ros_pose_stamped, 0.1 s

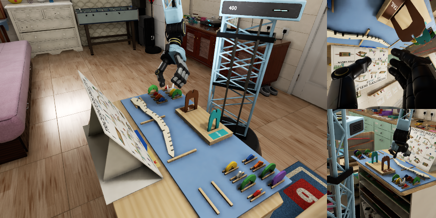R 542 -211 960, 73 24 -64, -3 95 32, 49, tips 0 -39 176, 30 33 178, 0 33 178, -30 32 178. Base. Camera 1263 129 1348, -74 -38 -56, -46 89 -1
pose: {position: {x: 0.5415, y: -0.2109, z: 0.9603}, orientation: {x: 0.048, y: 0.905, z: 0.155, w: 0.394}}
gripper: {position: 0.0487}
thumb: {thumb_x: 0.0000, thumb_y: -0.0394, thumb_z: 0.1761}
index: {index_x: 0.0303, index_y: 0.0330, index_z: 0.1783}
middle: {middle_x: 0.0000, middle_y: 0.0326, middle_z: 0.1780}
ring: {ring_x: -0.0303, ring_y: 0.0324, ring_z: 0.1784}
base: {forward: 0.0000, left: 0.0000, turn_left: 0.000}

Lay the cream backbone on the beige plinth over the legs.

pose: {position: {x: 0.5573, y: -0.2087, z: 0.9596}, orientation: {x: 0.023, y: 0.921, z: 0.068, w: 0.383}}
gripper: {position: 0.0423}
thumb: {thumb_x: 0.0000, thumb_y: -0.0374, thumb_z: 0.1761}
index: {index_x: 0.0303, index_y: 0.0320, index_z: 0.1783}
middle: {middle_x: 0.0000, middle_y: 0.0316, middle_z: 0.1780}
ring: {ring_x: -0.0303, ring_y: 0.0324, ring_z: 0.1774}
base: {forward: -0.0001, left: 0.0000, turn_left: 0.000}
